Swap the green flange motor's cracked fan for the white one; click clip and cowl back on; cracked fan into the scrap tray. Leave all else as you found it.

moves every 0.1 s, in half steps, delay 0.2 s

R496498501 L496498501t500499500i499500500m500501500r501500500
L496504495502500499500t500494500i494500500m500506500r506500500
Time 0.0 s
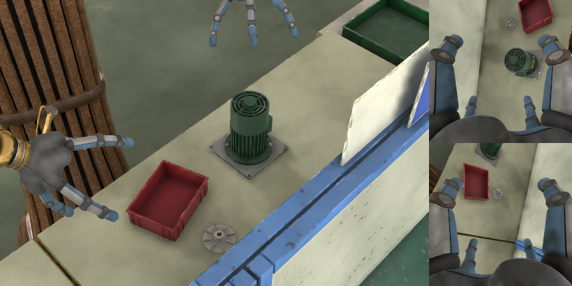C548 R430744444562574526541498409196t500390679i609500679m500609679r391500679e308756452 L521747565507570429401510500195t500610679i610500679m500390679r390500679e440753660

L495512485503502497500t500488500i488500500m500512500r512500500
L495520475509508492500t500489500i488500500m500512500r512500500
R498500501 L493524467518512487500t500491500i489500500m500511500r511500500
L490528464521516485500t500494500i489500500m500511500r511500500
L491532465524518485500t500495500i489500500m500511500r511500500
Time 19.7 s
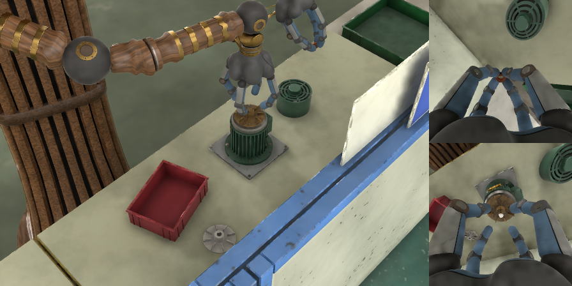C548 R518786544500600500591500459063t500459679i541500679m500541679r459500679e421712503 L569778596548580464431560540016t500518678i516500678m500482679r481500678e443749663

R496524501t500505500i495500500m500495500r505500500
R496520501t500505500i495500500m500495500r505500500
R497516500t500505500i495500500m500495500r505500500
R497508500t500505500i495500500m500495500r505500500
Rt500505500i495500500m500495500r505500500
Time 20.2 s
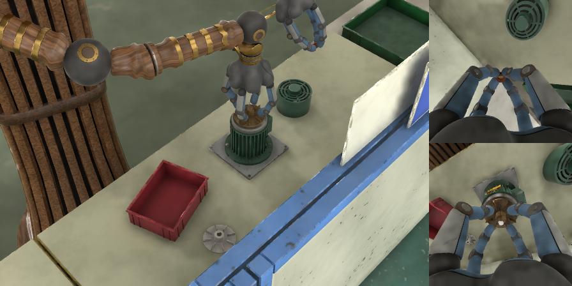C548 R518794544500600500591500459047t500467679i534500679m500534679r466500679e421715505 L569778596548580464431560540016t500518678i516500678m500482679r481500678e443749663

Rt500505500i495500500m500495500r505500500
Rt500505500i495500500m500495500r505500500
Rt500505500i495500500m500495500r505500500
Rt500505500i495500500m500495500r505500500
Rt500505500i495500500m500495500r506500500
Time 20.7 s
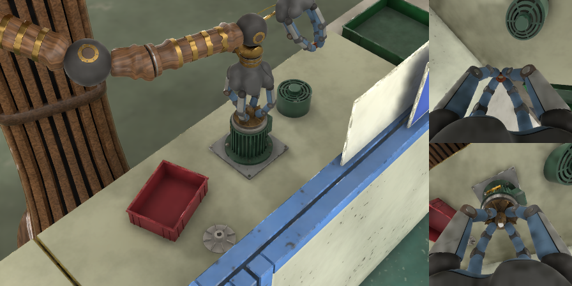C548 R518795544500600500591500459032t500475679i527500679m500527679r473500679e421716506 L569778596548580464431560540016t500518678i516500678m500482679r481500678e443749663

Rt500505500i494500500m500495500r506500500
Rt500501500i494500500m500499500r507500499
Rt500500499i498500499r508500498
Rt500507497i492500496m500491496r509499496
Rt500517491i478500487m500476487r523499487
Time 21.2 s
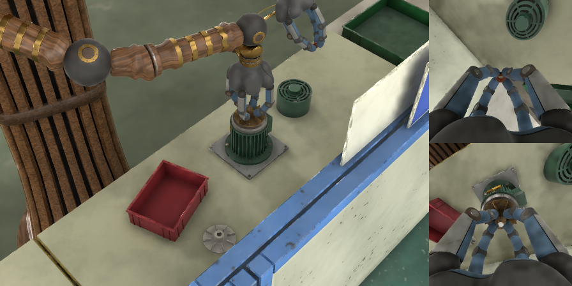C548 R518795544500600500591500459023t500480680i521500680m500522680r478501680e421716506 L569778596548580464431560540016t500518678i516500678m500482679r481500678e443749663

Rt500526485i465500477m500465477r535499476
Rt500528482i461500472m500462473r539499472
Rr538499472
hold
R497496503i463499473
R497488503
R497476503
R496460501
R496450501
R496436501e510466494 L494496502
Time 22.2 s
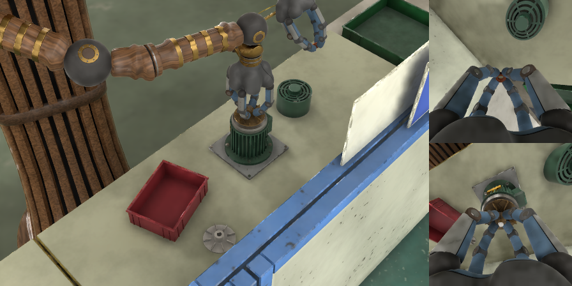C548 R518795544500600500591500459019t500482679i519500679m500520679r480501679e421715505 L569778596548580464431560540016t500518678i516500678m500482679r481500678e443749663

R489422496
R465432475500498497500
R440462451499494496500
R428492438499490490500
R425502438498486486500e431544401
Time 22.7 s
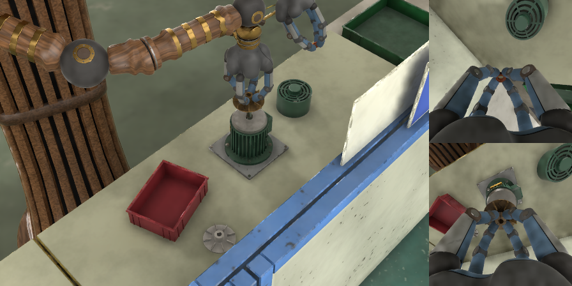C548 R515778542502600500591498459019t500482679i519500679m500520679r481501679e420711496 L569778596548580464431560540016t500518678i516500678m500482679r481500678e443749663

R421504439497482484500e421540402
R416504435496478483500e411538402
R413504432496476483500e405536408
R412504431494476487500e403530417
R413506430493478492500e408520429
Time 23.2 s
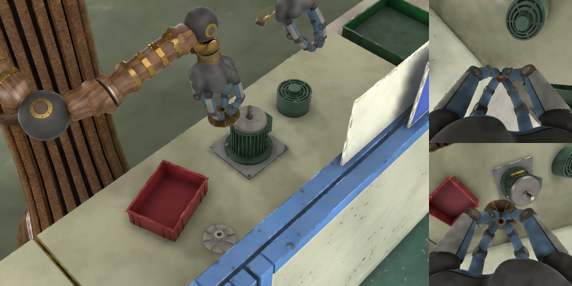C548 R498777526516599499595485471019t500482679i519500679m500520679r481501679e399722467 L569778595548580464431560540016t500518678i516500678m500482679r481500678e443749663

R415510431495478497500e413514438
R419520433494476502500e420508447
R421532433495476510500e428504456
R429550439496478517500e443504470
R440568449497478521500e462504483
